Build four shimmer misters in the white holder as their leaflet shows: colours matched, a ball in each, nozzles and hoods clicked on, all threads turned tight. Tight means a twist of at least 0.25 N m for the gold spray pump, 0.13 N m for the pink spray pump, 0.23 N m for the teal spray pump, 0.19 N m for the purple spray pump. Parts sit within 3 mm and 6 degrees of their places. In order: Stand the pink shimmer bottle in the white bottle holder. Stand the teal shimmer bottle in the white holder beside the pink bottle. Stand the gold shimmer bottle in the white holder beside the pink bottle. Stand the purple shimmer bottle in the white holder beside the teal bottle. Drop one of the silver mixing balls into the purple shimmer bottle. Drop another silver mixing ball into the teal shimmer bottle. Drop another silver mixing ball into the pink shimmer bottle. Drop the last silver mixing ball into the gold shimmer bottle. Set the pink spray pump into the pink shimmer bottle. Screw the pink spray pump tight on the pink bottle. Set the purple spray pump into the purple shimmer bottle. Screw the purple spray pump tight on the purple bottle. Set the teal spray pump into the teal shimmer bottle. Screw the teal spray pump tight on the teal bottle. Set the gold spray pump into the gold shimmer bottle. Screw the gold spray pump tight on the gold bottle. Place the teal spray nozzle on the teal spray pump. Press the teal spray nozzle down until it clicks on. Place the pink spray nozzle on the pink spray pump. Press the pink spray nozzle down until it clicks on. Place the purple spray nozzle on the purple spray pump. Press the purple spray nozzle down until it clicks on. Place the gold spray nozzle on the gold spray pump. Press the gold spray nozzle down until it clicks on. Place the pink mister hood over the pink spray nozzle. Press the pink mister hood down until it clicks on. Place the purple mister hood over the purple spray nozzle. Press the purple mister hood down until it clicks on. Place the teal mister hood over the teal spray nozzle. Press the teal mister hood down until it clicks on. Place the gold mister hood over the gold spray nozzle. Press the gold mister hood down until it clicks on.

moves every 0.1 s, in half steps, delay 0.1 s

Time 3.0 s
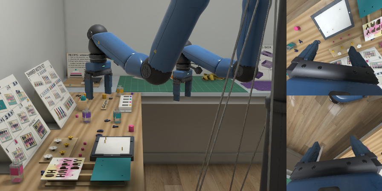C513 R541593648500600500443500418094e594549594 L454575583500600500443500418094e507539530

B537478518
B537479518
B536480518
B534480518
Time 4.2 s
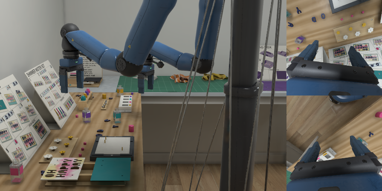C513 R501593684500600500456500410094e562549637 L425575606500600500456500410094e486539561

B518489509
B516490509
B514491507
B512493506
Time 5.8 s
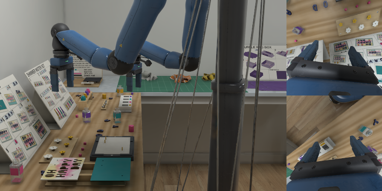C513 R489593693500600500460500408094e552549648 L415576608500600500461500408094e480540566

L485526401500492500500
L485528395500490500460
L485528397500488500472
L485530397498488500500
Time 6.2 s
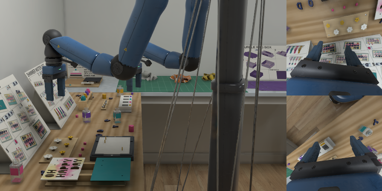C513 R489593693500600500460500408094e552549648 L412581586500600501467501406054e484543557

L485530397498490500500
L485530399498490500500
L483528397500490500500
L485530397500490500500
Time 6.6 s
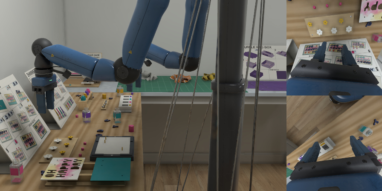C513 R489593693500600500460500408094e552549648 L408588564500600500475500403048e485544550

L485530397498490500500
L485530397498488502500
L483530397498488502500
L483532399498490500500
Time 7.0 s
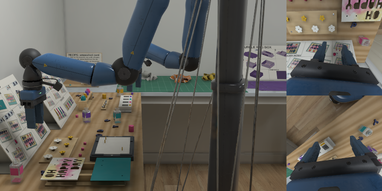C513 R489593693500600500460500408094e552549648 L404595540500600501483501401048e483544543

L483532399500490500500
L485534399500490500500
L486532407498490500500
L488528429498492500500
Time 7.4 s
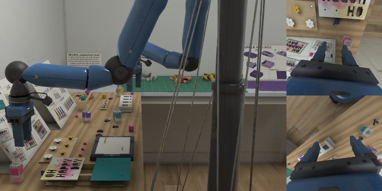C513 R489593693500600500460500408094e552549648 L400603518501600501491501400048e477541536

L493524454
L496514480
hold
L500498500
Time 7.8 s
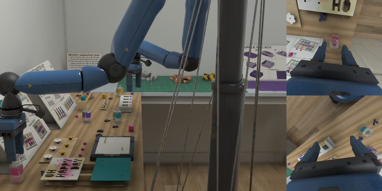C513 R489593693500600500460500408094e552549648 L399607509500600500493500400048e474539533

hold
L500504500
L500528500
L500550500
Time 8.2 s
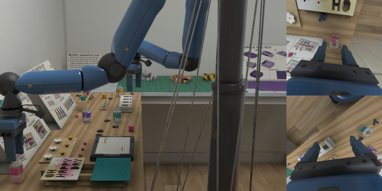C513 R489593693500600500460500408094e552549648 L399608510500600500493500400048e474539533

L500548500
L500532500
L502514500
hold
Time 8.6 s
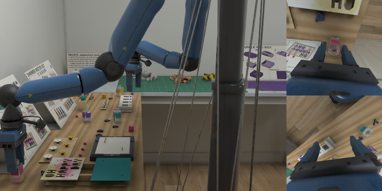C513 R488593693500600500460500408094e552549648 L399618509500600500493500400048e472538533

hold
L500500500
hold
L500500500500500502478
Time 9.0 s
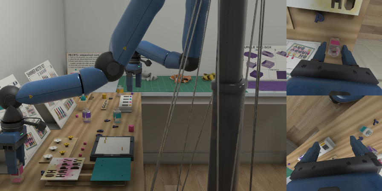C513 R489593693500600500460500408094e552549648 L399618509500600500493500400048e472538533

hold
hold
L500498500
hold
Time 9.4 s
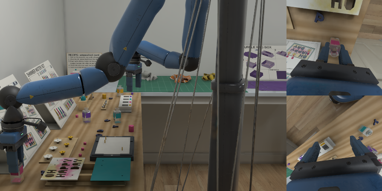C513 R489593693500600500460500408094e552549648 L399618509499600500493500400031e473539533

hold
L500496500500500500494
L500472500
L500446500
L502424500
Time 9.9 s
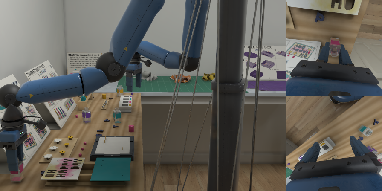C513 R488593693500600500460500408094e552549648 L399613509499600500493500400031e475539533

L502412500
L500426500500500498500
L500450500
L500476500
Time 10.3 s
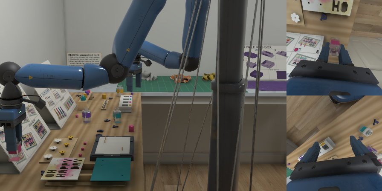C513 R489593693500600500460500408094e552549648 L399597509499600500493500400031e475540534

hold
hold
hold
hold
B500496501
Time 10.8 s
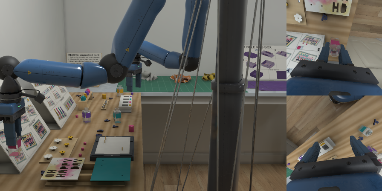C513 R489593693500600500460500408094e552549648 L399595509500600500493500400031e475540533

B502490504
B503483507
B504476510
B506469512
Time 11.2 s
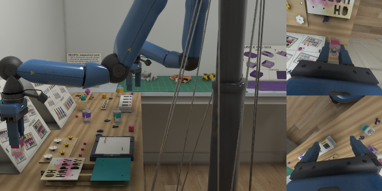C513 R488592698500600500461500408094e553549654 L402596512500600500495500400031e478540539

B507463514
B508457516
B509452519
B511448521
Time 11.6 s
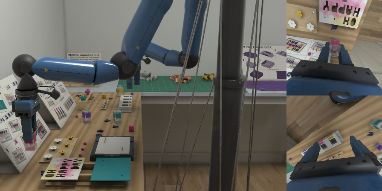C513 R487593714500600500466500406094e554549673 L410595524500600500500500400031e485540554

R500500502 B511444523
B512440524
B512437525
B513434526
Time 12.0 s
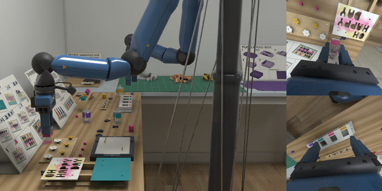C513 R484592732500600500472500404094e553549692 L419595538500600500507500400031e491540569

B514432527
B514431527
B514431527
B514432527
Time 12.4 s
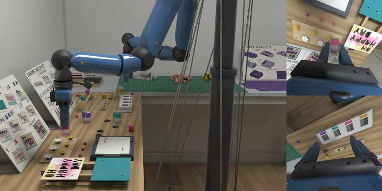C513 R478593756500600500480500402094e551549722 L430595557500600500515500401031e499540594

B513433527
B513435527
B512438525
B512441524
